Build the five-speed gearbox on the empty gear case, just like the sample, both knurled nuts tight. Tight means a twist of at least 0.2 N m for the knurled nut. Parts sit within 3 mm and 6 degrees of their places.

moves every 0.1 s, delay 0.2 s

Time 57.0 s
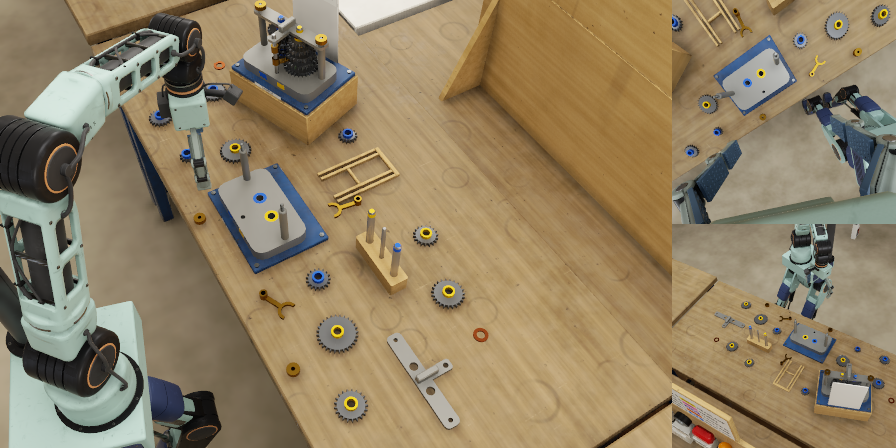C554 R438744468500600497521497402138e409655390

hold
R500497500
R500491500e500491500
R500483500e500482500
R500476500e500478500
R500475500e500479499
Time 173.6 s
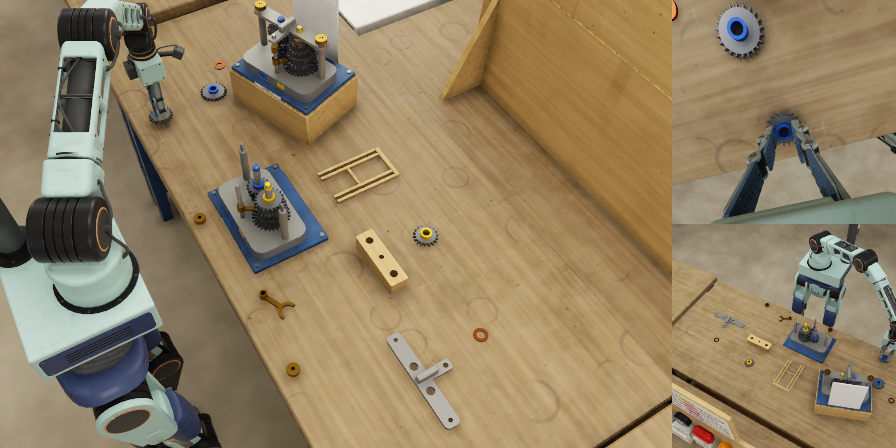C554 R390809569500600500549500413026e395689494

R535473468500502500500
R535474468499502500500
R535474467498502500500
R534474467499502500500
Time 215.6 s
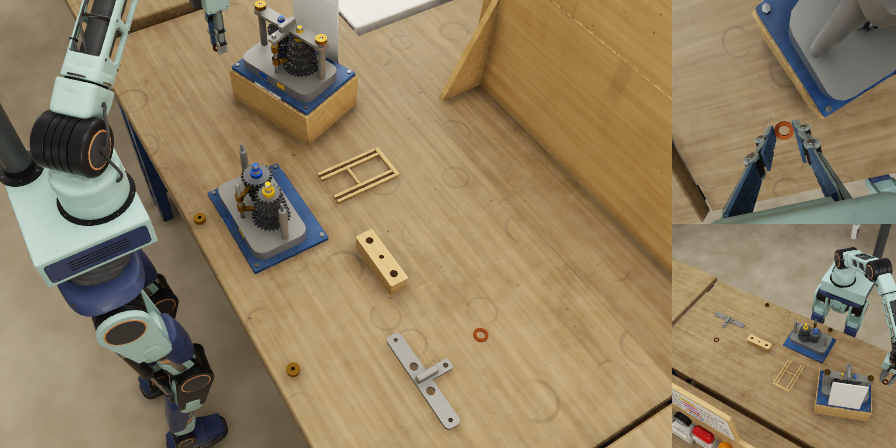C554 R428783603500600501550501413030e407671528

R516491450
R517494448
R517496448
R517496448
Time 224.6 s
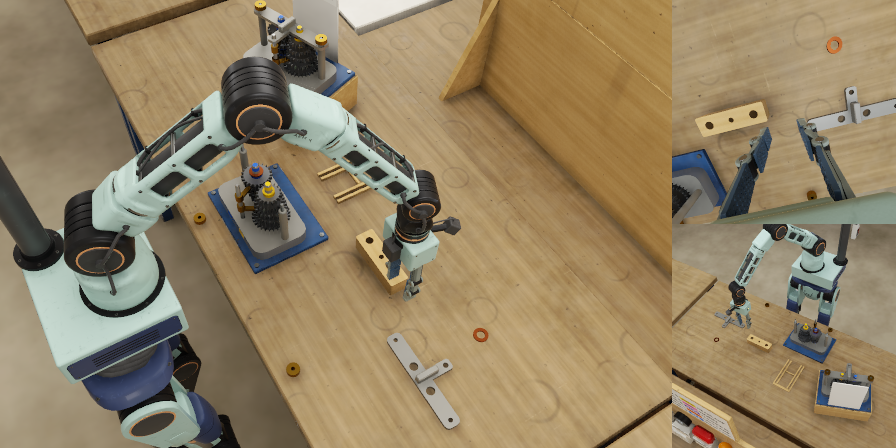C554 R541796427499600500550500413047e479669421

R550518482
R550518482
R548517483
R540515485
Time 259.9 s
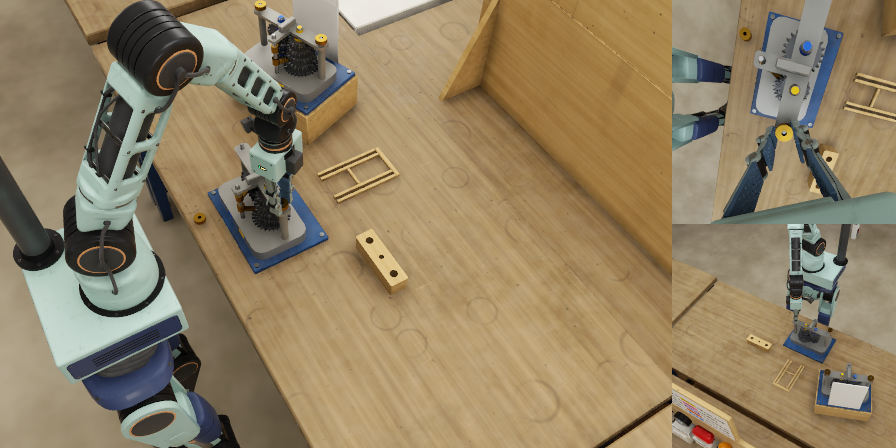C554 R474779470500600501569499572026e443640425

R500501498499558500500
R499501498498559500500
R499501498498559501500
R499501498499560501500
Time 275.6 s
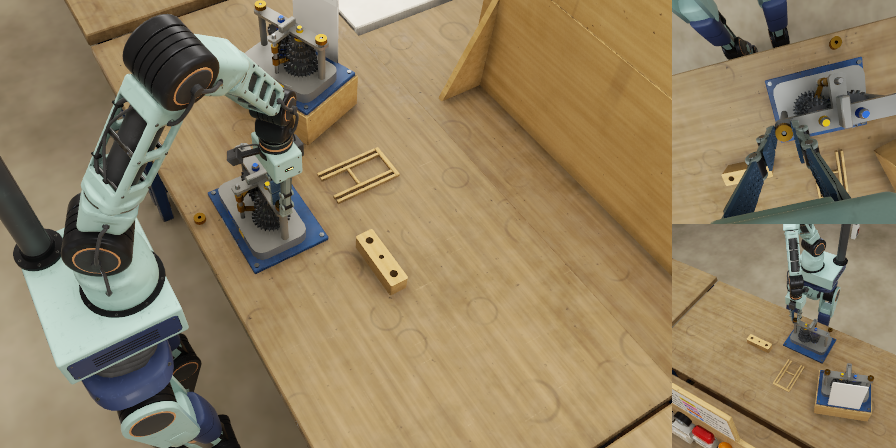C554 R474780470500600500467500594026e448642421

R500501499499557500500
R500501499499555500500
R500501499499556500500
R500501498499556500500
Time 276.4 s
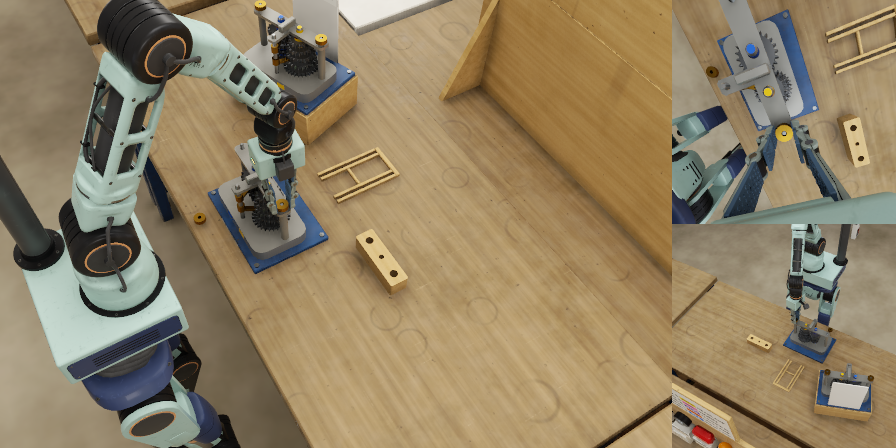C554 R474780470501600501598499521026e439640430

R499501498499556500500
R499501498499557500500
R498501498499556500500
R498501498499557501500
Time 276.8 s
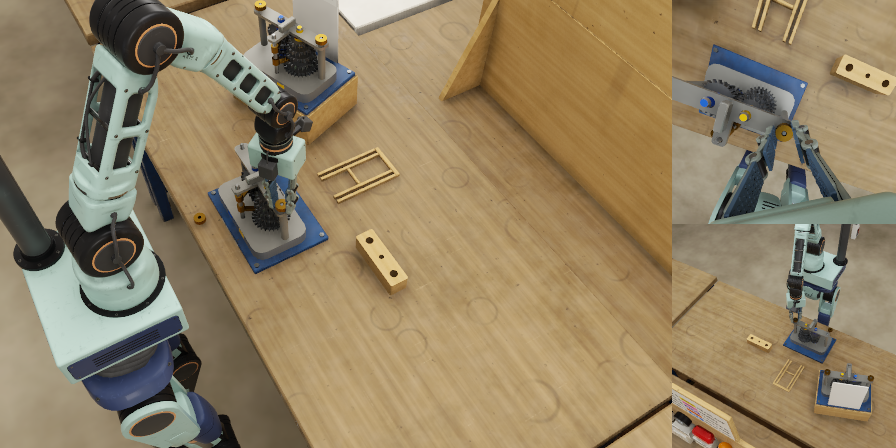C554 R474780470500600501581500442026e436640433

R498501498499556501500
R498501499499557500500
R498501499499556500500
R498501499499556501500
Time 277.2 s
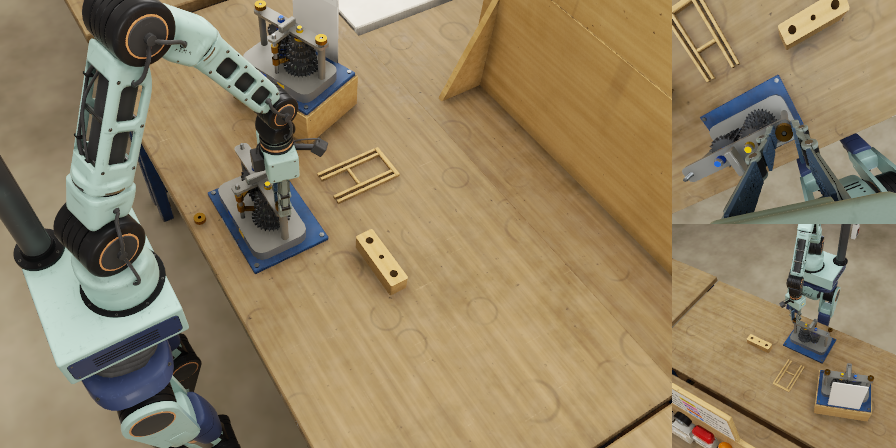C554 R475780470500600501510501401026e433640437

R498501499499556501500
R498501500499556500500
R498501500499556500500
R498501500499556501500e489503515
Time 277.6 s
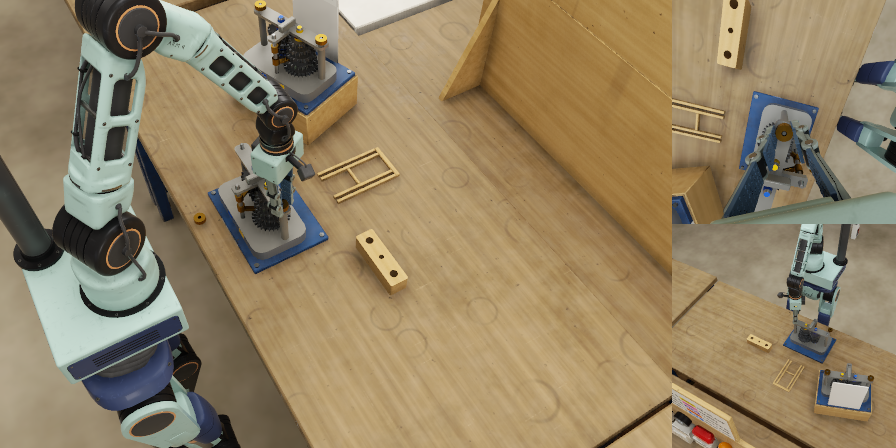C554 R474780470500600501432501427026e429640441

R498501500499556501500
R498501501499556501500
R499501500499554500500
R499501499499550500500
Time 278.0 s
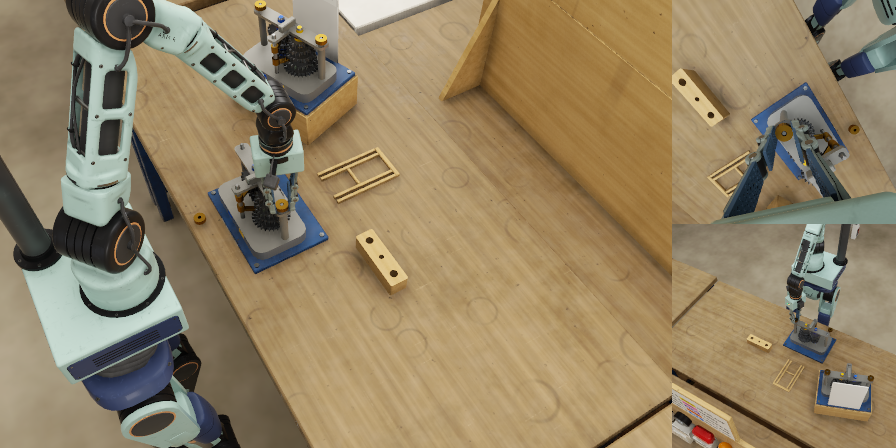C554 R474780470500600501400500501027e425642446

R499501500500542501500
R499500500500534500500
R499500500499527500500
R500500500499520500500
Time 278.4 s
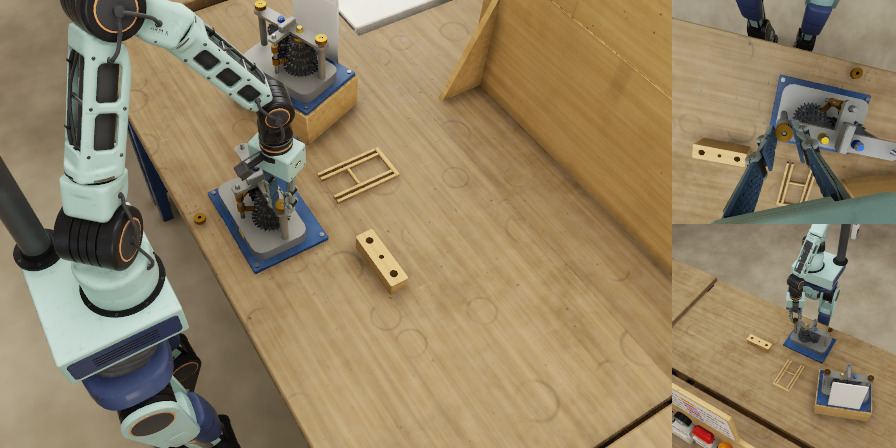C554 R474781470500600500423499564027e421643451

R500500501500515500500
R500499500500512500500
R500499500500508500500
hold
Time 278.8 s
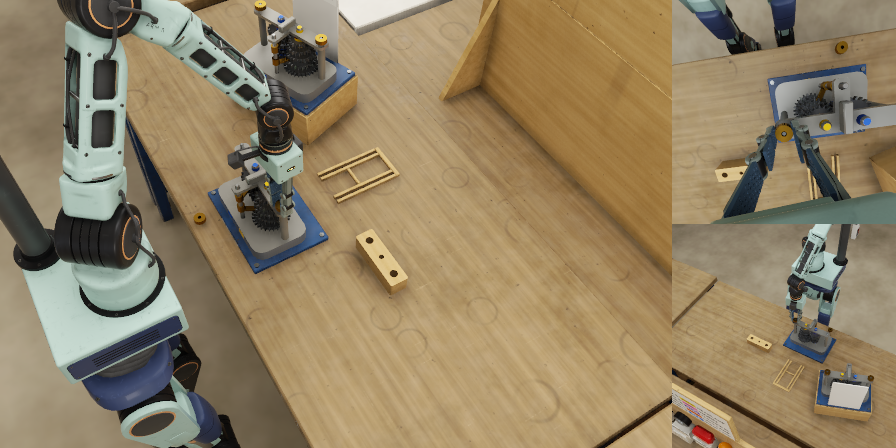C554 R474781470500600500444500583026e419644453

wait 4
R500498500
hold
hold
R500498500500501500513
hold
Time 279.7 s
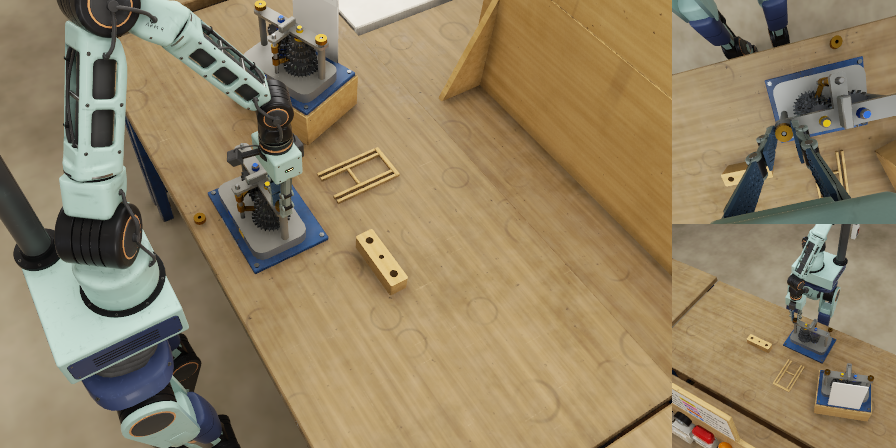C554 R474781470500600500448500585026e419644453

hold
hold
hold
hold
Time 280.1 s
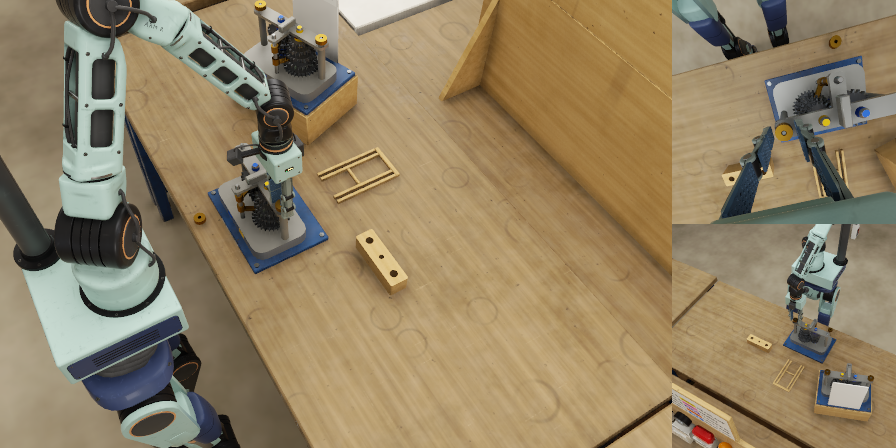C554 R474780470500600500448500586039e419644453

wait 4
R500501500
hold
hold
hold
R497489501500494500503
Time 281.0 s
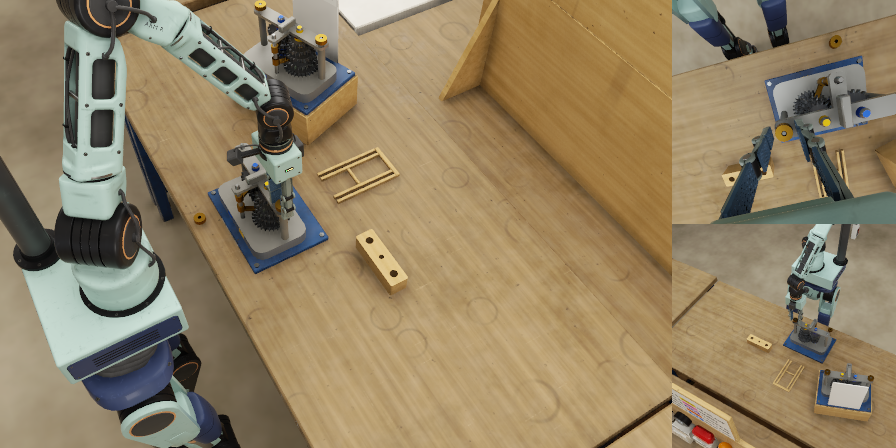C554 R474781470500600500448500586039e419644453

R493479502500486500500
R486481504501473500500
R481491506500463500500
R479497508500458500500
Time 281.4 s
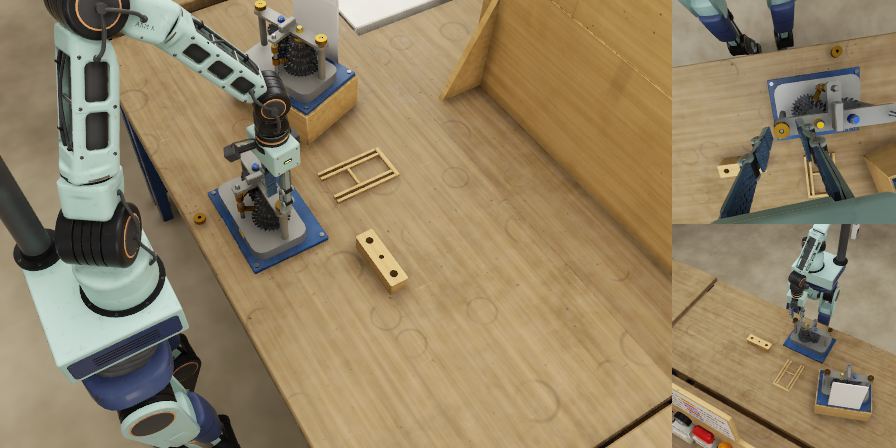C554 R471774471500600500431500573042e416640446

R478499509500457501500
R479500508500457501500
R479500508500457500500
R478500508500457500500
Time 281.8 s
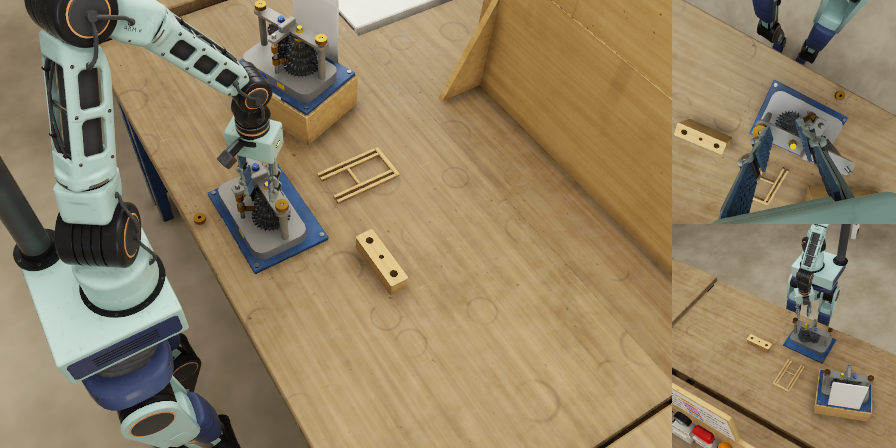C554 R462774474500600500401500517042e415637440

R478499508500457501500
R479500508500457501500
R480500508501458501500
R478502508501457501500
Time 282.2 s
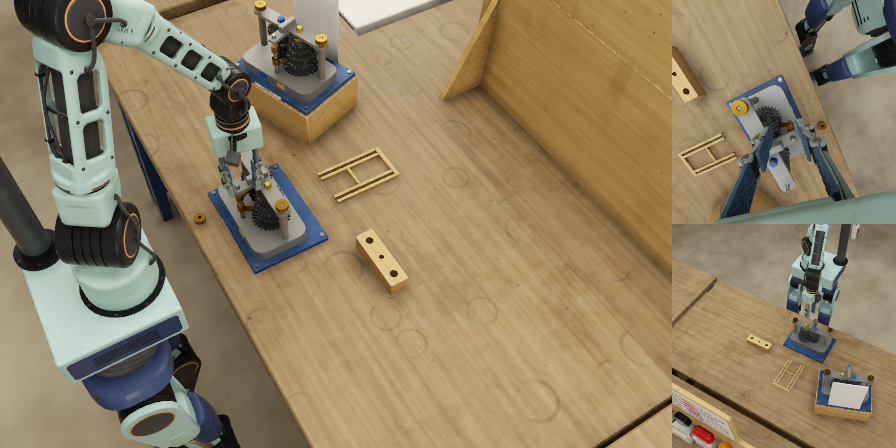C554 R452773478500600500412500453042e414636436

R478504508500457501500
R479507508500457501500
R479512508500456501500
R479519508500457500500
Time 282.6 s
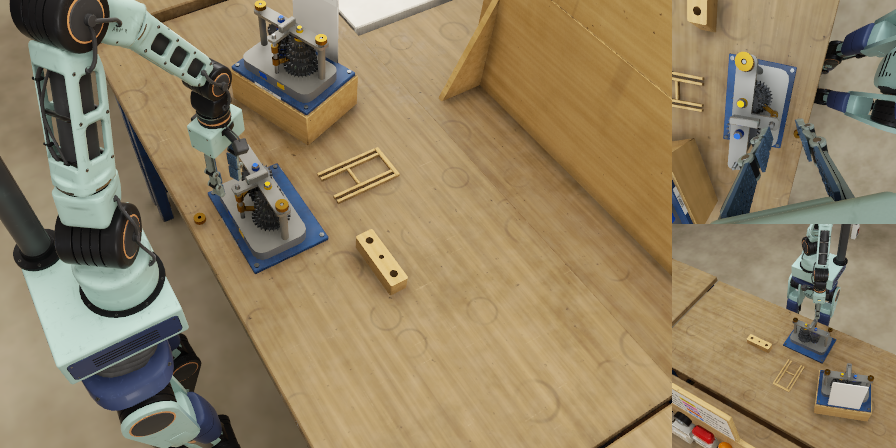C554 R443775481500600500458500409042e413636436

R478527508500457500500
R478534508501458501500
R479541507501457501500
R480543507500457501500
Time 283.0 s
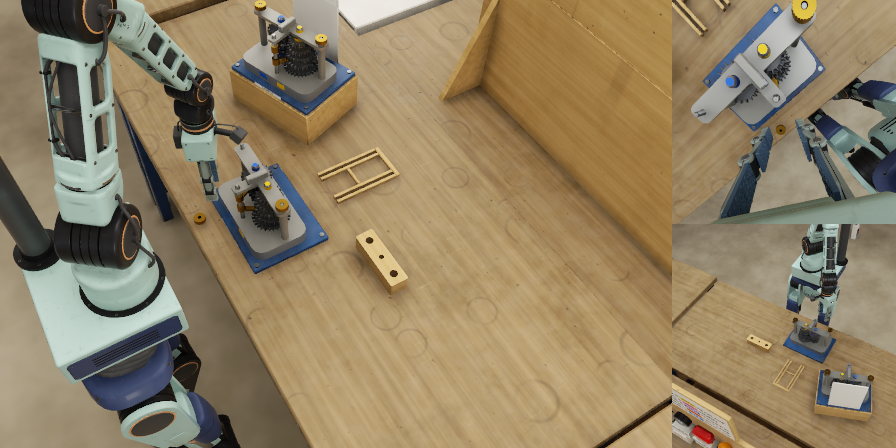C554 R433787485501600500522500402042e415640446

R480541508500459501500
R483534507501467501500
R487524504501476501500
R493512502501487500500
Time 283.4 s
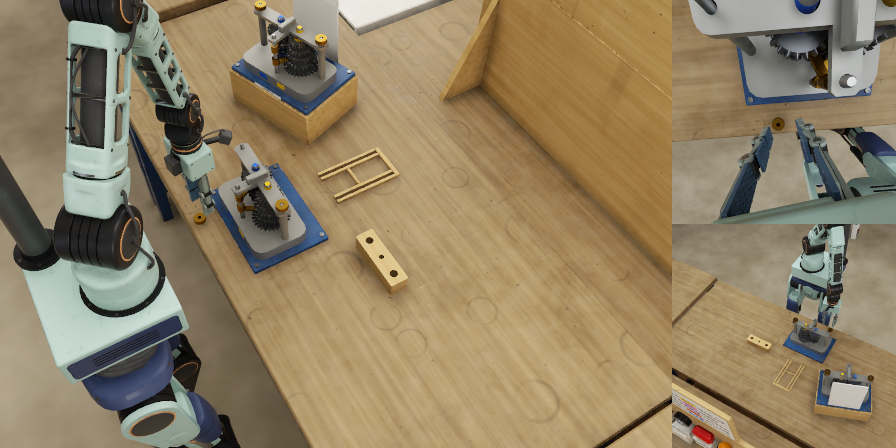C554 R425804488500600499573499431042e419650463

hold
hold
hold
R499510500
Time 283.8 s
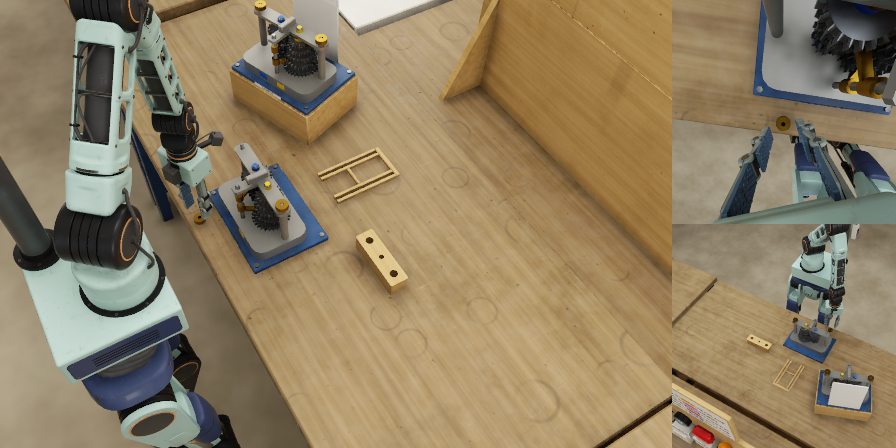C554 R423807489500600500580500441042e419653466

R498521500
R499524500
R500519500
R500512500
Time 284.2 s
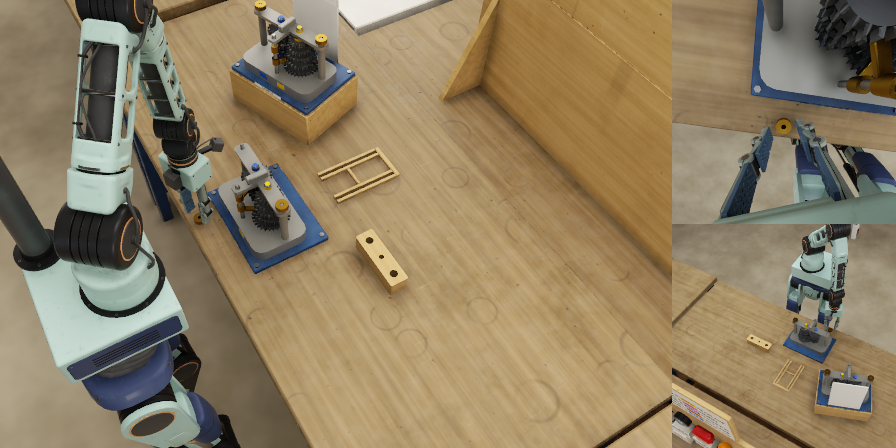C554 R423815489500600500580500440042e419658472

R500506500
hold
hold
R500500500500500500460
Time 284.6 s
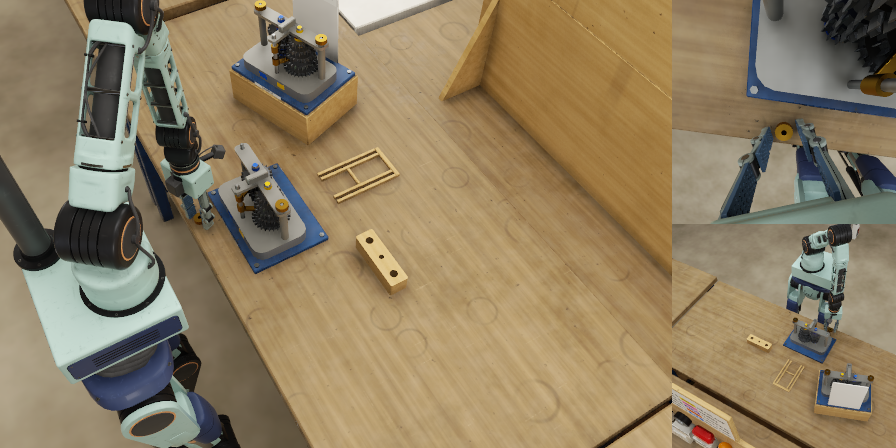C554 R423818489500600500580500440042e420661474

R500500500500500500460
R500500500500500500460
R500500500500500500464
hold
hold
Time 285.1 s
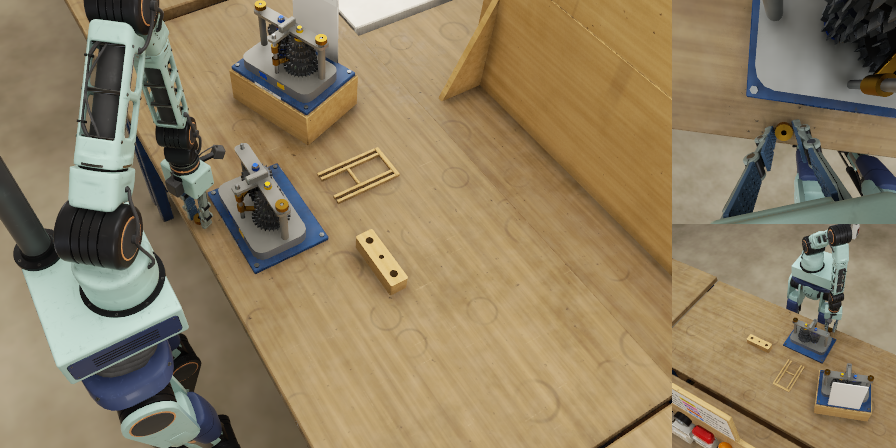C554 R423818489500600500580500440026e420661474

hold
hold
R500486501500497500500
R502473502500492500500
R505466504500478501500
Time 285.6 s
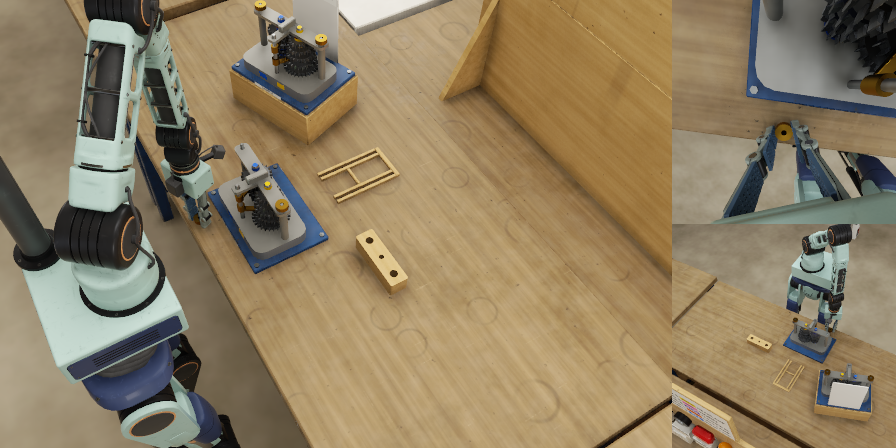C554 R423817489500600500580500441026e419659473

R508467506500465501500
R511471509500458500500
R511477509500456500500
R511480509500455500500
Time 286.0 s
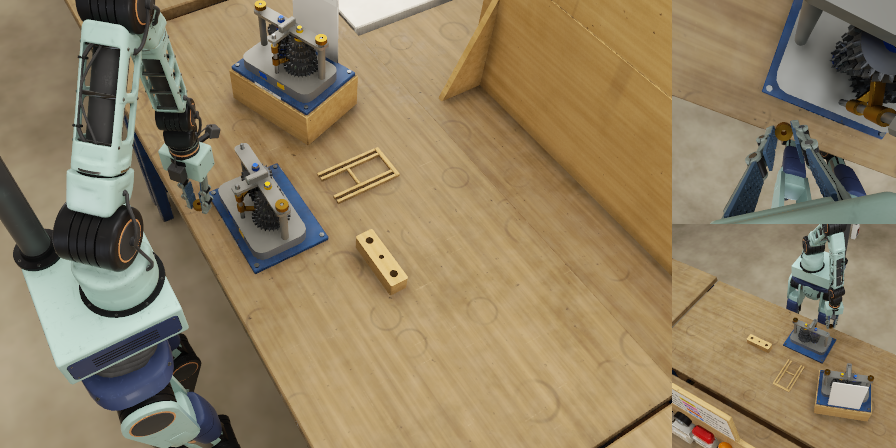C554 R426801491500600501599500484026e424649460

R511481510500455501500
R511481509500456501500
R511481509500456500500
R511481509500455500500
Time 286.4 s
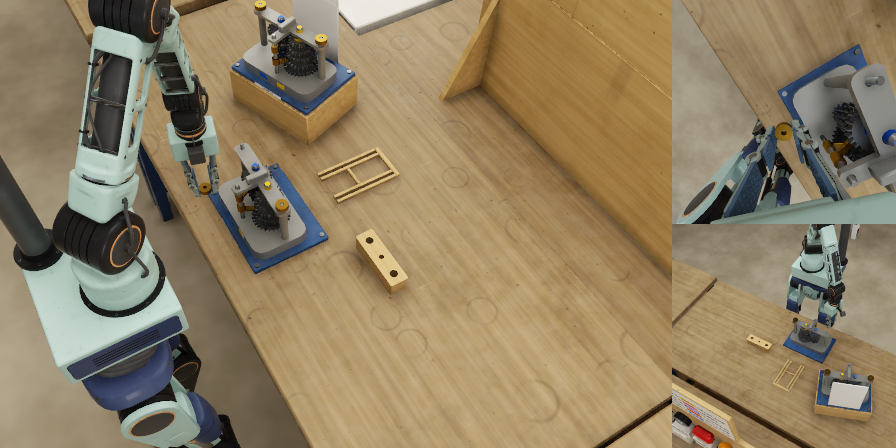C554 R430794495500600500591500541026e433647452

R510481510500455500500
R510481510500455501500
R510482509500456501500
R511482509500455500500
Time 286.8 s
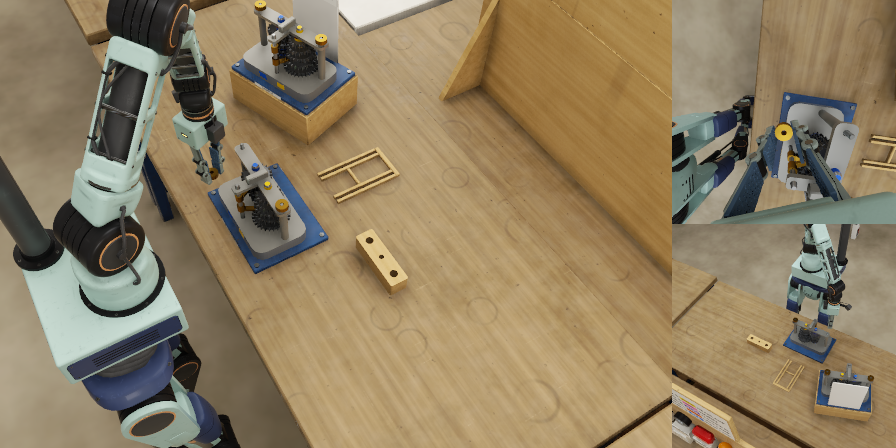C554 R434785499500600500545500589026e440646445

R511483509500456500500
R511484509500455501500
R511486509500455501500
R510489509501455500500
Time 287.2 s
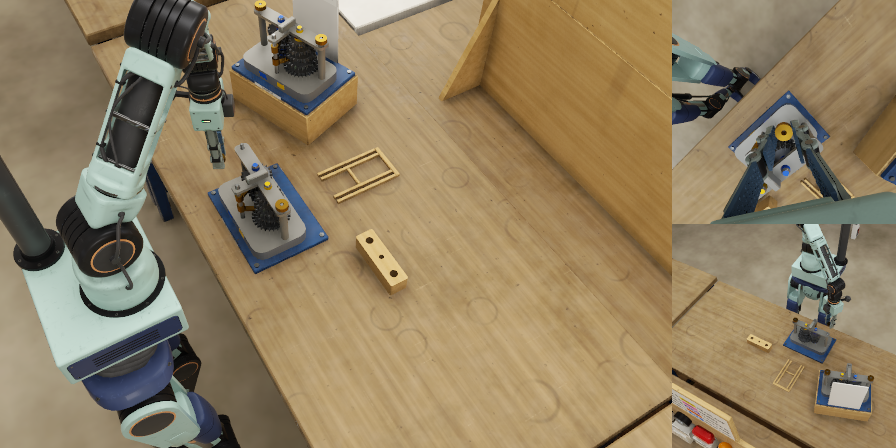C554 R440777503500600500472500596026e447647440

R510491509501456500500
R510495509500455500500
R510499509500457501500
R509501508500464501500
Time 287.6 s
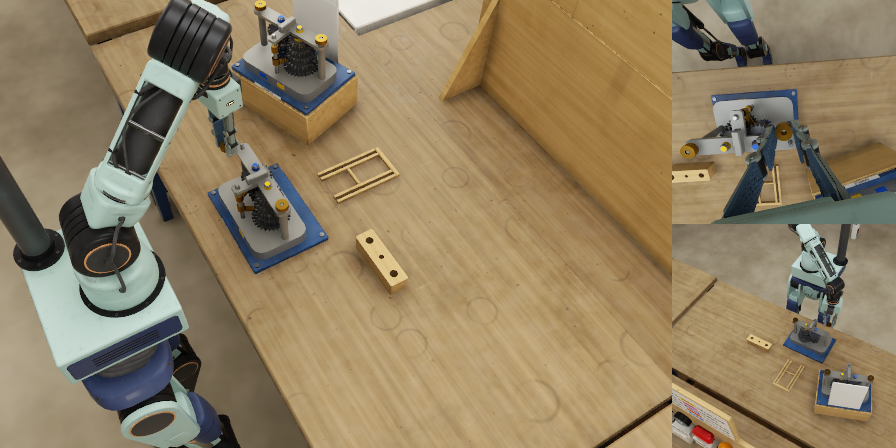C554 R444773507500600500423500564026e456651437

R506502505500474500500
R503502503500486499500
hold
hold
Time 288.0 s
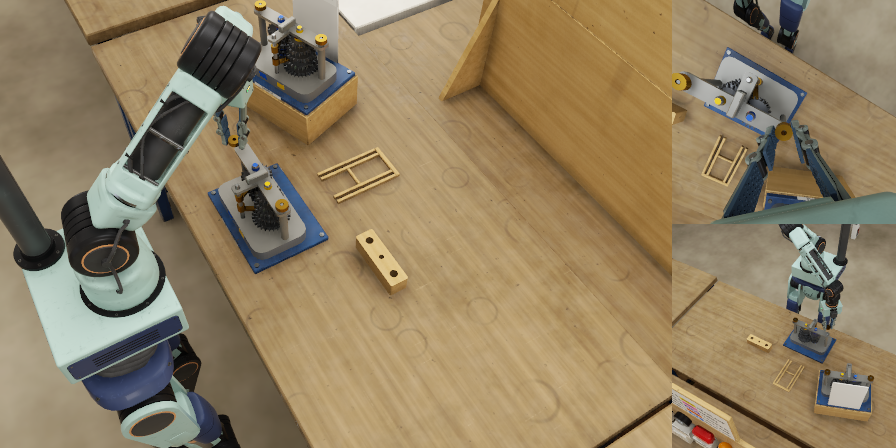C554 R447773509500600500402500522026e462656437

hold
R505503505
R508506510500500501500
R507508509
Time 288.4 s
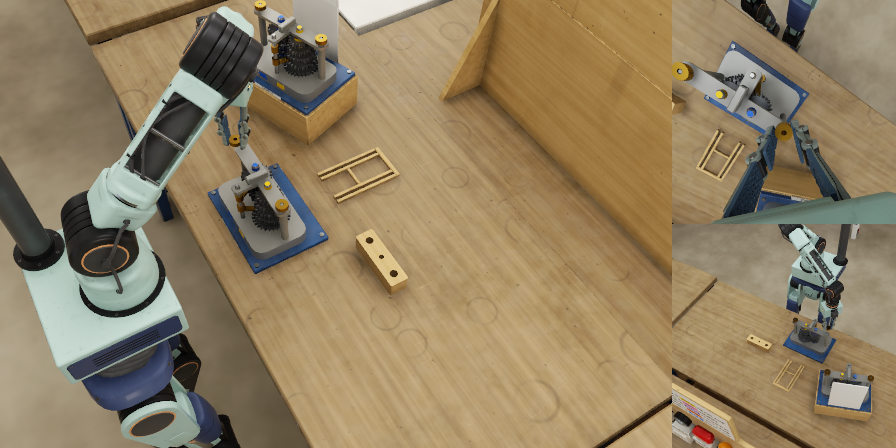C554 R447774510500600500402500520026e462656438

R503508504
R499508500
R499508499
R500506499
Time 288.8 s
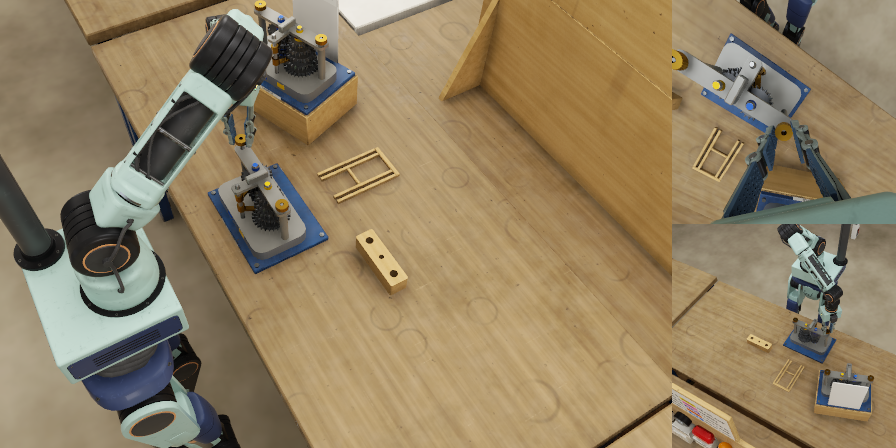C554 R449777513499600500402499520026e464660441

R500502500500500500500
hold
hold
R500503500
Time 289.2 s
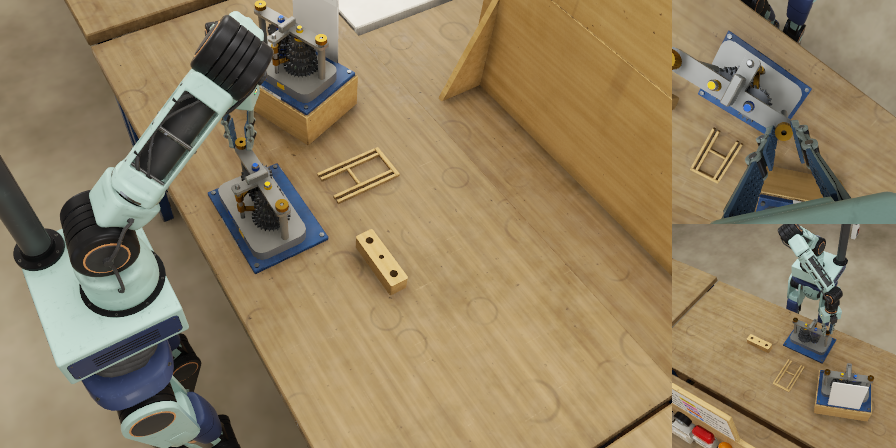C554 R449779513500600500402500520026e464660441

R500505499500504500500
R500504499500524500500
R499504499500547500500
R499504499499558500500
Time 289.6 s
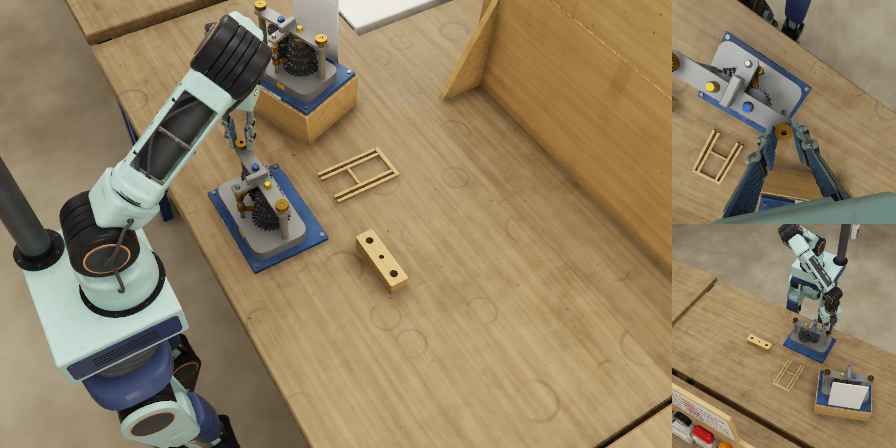C554 R450779513500600500406500534026e463659442

R499504499499559500500
R499504499499560500500
R499504499499560499500
R499504499499560499500
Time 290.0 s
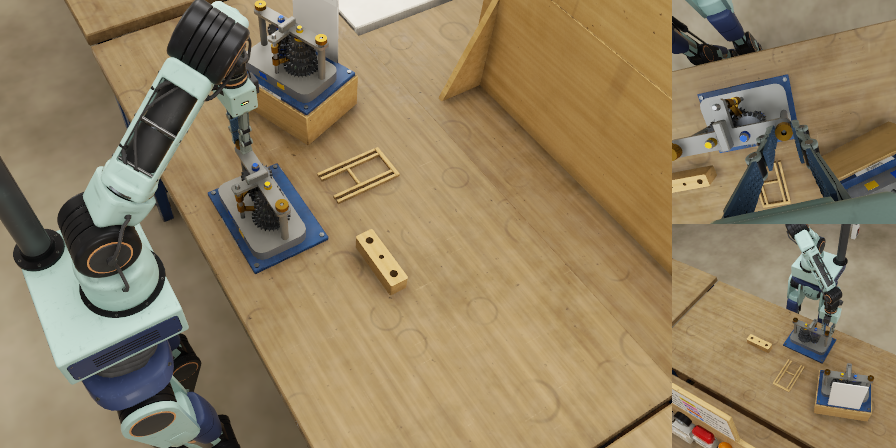C554 R450779513500600501465499594026e455654445

R499504499499559500500
R499504500499560500500
R499504500499560500500
R499504500499560500500
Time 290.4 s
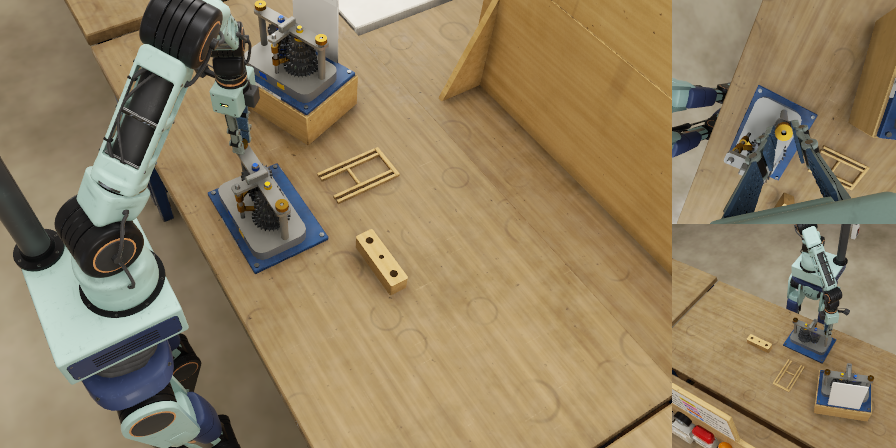C554 R450779513500600501551499586026e446650448

R499504500499560500500
R499504500499559500500
R499504500499560500500
R499504500499560500500
